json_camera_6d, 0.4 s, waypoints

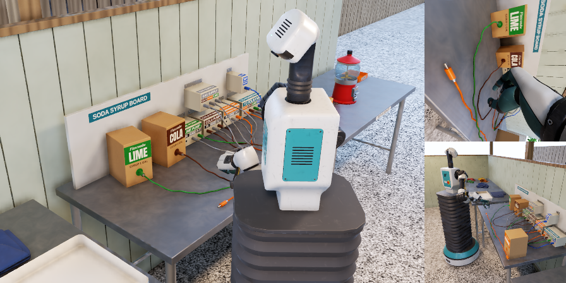R 77 124 1857, 29 40 87, -89 -23 40, 11, tips 15 29 124, 15 65 126, 6 43 74, -10 40 66, -21 39 60. Base. Camera 1053, 1 -90 -44
{"arm": {"position": [0.077, 0.124, 1.857], "rotation": [-0.366, 0.884, -0.290, -0.886, -0.235, 0.400], "gripper": 0.011, "thumb": [0.015, 0.029, 0.124], "index": [0.015, 0.065, 0.126], "middle": [0.006, 0.043, 0.074], "ring": [-0.010, 0.040, 0.066], "little": [-0.021, 0.039, 0.060]}, "base": [0.000, 0.000, 0.000]}

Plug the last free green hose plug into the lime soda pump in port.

{"arm": {"position": [0.078, 0.124, 1.858], "rotation": [-0.366, 0.884, -0.291, -0.886, -0.235, 0.400], "gripper": 0.011, "thumb": [0.015, 0.028, 0.125], "index": [0.015, 0.066, 0.125], "middle": [0.006, 0.043, 0.074], "ring": [-0.010, 0.040, 0.066], "little": [-0.021, 0.039, 0.060]}, "base": [-0.018, -0.031, -0.018]}
